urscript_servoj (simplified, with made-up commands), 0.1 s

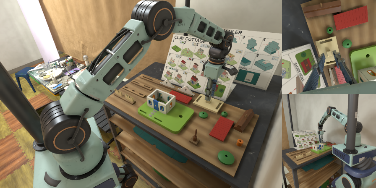R joints -7 52 -1 67 1 61 74, 655 71 78, 0 0 -100, -93 -37 0, 34. Torso joints 309. Base. Camera 113 -353 598, 30 74 -61, 89 -45 -11
servoj([-0.1206, 0.9131, -0.0161, 1.1627, 0.0167, 1.0627, 1.2945])
rq_move(191)
set_torso([0.309])
set_base([0.000, 0.000, 0.0000])

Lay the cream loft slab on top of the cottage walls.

servoj([-0.1223, 0.9429, -0.0188, 1.1705, 0.0201, 1.0266, 1.2996])
